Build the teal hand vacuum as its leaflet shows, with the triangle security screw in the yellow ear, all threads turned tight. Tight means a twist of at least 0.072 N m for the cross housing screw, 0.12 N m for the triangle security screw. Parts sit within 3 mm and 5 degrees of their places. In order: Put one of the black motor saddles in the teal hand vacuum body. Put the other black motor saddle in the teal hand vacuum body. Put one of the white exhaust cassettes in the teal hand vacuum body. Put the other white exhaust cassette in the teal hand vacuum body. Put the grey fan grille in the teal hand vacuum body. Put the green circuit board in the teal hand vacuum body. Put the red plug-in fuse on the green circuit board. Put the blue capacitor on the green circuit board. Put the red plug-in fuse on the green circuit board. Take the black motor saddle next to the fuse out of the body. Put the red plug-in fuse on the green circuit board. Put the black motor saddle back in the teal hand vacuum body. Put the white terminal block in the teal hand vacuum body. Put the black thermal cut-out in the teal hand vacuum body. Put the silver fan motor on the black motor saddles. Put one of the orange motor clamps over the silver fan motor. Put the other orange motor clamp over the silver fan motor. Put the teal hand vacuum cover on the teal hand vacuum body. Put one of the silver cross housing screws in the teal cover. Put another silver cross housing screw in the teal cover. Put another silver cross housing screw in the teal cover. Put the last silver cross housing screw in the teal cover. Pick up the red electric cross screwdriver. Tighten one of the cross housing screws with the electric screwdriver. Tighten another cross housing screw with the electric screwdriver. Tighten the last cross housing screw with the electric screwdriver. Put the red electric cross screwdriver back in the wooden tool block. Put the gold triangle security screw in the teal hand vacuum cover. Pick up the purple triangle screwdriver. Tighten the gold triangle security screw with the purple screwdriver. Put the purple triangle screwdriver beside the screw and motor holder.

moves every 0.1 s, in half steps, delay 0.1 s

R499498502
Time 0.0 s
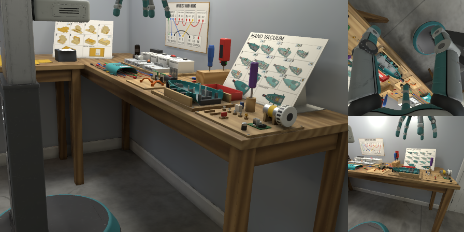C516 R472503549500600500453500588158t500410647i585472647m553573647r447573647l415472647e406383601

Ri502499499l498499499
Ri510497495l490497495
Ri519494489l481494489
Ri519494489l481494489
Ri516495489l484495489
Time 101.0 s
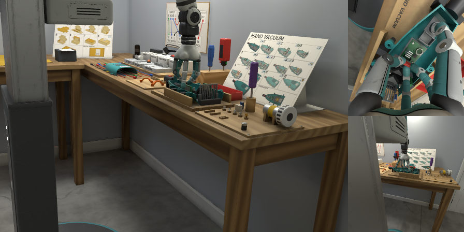C516 R514568610500600500599500516012t500486645i591471644m510514645r495509643l405469643e477412589

Rt502515491r503500499
Rt502515491
R498500499t502515491
R500504500500500504500t502515491
R500508500499500506500t502515491
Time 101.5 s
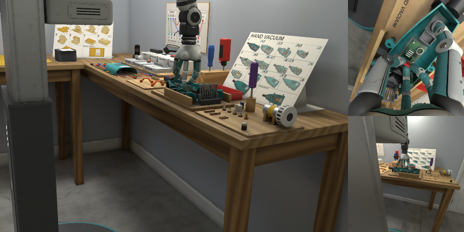C516 R515568610499600500599501516012t500486645i590471645m510514645r495509643l405469643e478413589

R500508500500500504500t502515491
R500504500t502515491
R499504497t502515491r502500499
R499504497t502515490
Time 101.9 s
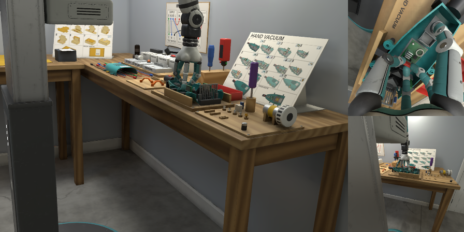C516 R515570610497600499599504516012t500486645i590471645m510514645r495509643l405469643e479414589

R499504497t502515490
R499504497t502516490m488478483
Rt502516490m490478484r502499499
R498502499t502519488m489476483r503496498
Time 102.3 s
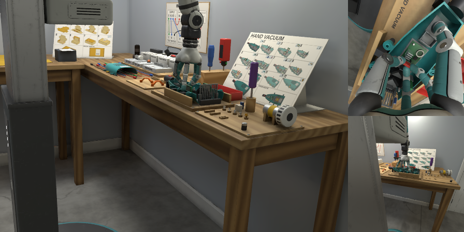C516 R515571610497600499599504515012t500485645i590471645m508514644r495509643l405469643e480415590

R498504499t502522485m488475481r505494496
Rt502524483m487473479r506492494
Rt502524483r505494495
R498502496t502524483m486473478r505497496
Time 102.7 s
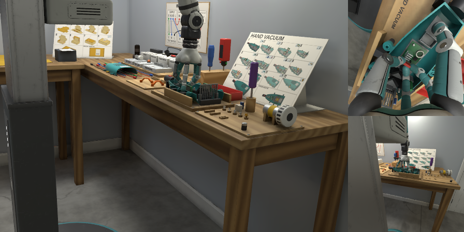C516 R515571610497600499599504515009t500485645i590471645m509513644r496506642l405469643e480415590

Rt502524483r504498497
Rt502524483
Rt502524483m487472478r504498498
Rt502524483
Rt502524483
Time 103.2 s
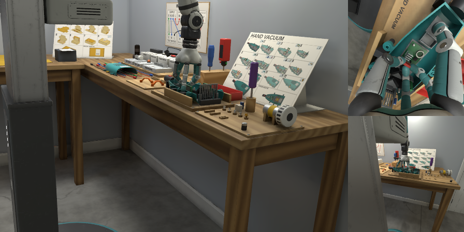C516 R515571610497600499599503515010t500485645i590471645m509513644r495506642l405469643e480415590

Rt502524483
Rt502524483
Rt502524482m488472478
Rt502525482r503498498
Rt502529478m485469474r506495495
R498502496t502535468m481465465r511488488
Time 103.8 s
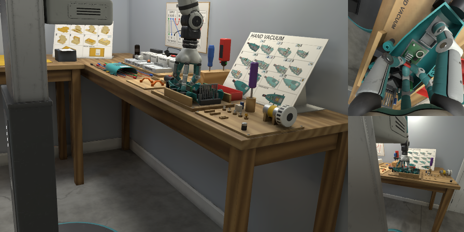C516 R515571610497600499599503515009t500486645i590471645m509513644r495506642l405469643e480415590

Rt502536466m481464463r511487487
R498504496t502536466l496499497
Rt502536467m480463462r511489489
R496504495t502535468m480462461r511491490
